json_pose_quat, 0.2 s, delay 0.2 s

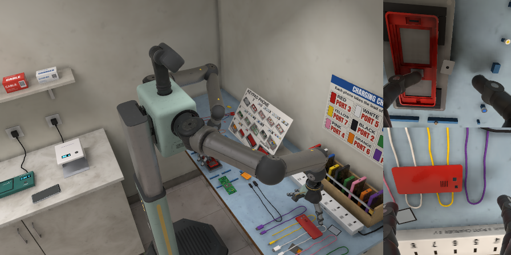R 455 -523 927, 0 1 -100, 0 100 1, 126, tips 0 -76 145, 23 103 129, 0 74 147, -23 103 129. L 304 41 878, 1 1 -100, 100 -1 1, 63, tips 0 41 139, 23 -102 129, 0 -40 141, -23 -102 129. Base. Camera -286 -1141 2066, 29 75 -59, 90 -43 -10
{"right": {"position": [0.455, -0.523, 0.927], "rotation": [0.001, 0.001, -1.000, -0.006], "gripper": 0.126, "thumb": [0.000, -0.076, 0.145], "index": [0.023, 0.103, 0.129], "middle": [0.000, 0.074, 0.147], "ring": [-0.023, 0.103, 0.129]}, "left": {"position": [0.304, 0.041, 0.878], "rotation": [0.001, -0.710, -0.704, -0.005], "gripper": 0.063, "thumb": [0.000, 0.041, 0.139], "index": [0.023, -0.102, 0.129], "middle": [0.000, -0.040, 0.141], "ring": [-0.023, -0.102, 0.129]}, "base": [0.000, 0.000, 0.000]}

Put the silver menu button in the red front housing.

{"right": {"thumb": [0.000, -0.075, 0.145], "index": [0.023, 0.102, 0.129], "ring": [-0.023, 0.102, 0.129]}, "left": {"position": [0.308, 0.042, 0.885], "rotation": [0.000, -0.710, -0.704, -0.006], "index": [0.023, -0.102, 0.130], "ring": [-0.023, -0.103, 0.129]}}
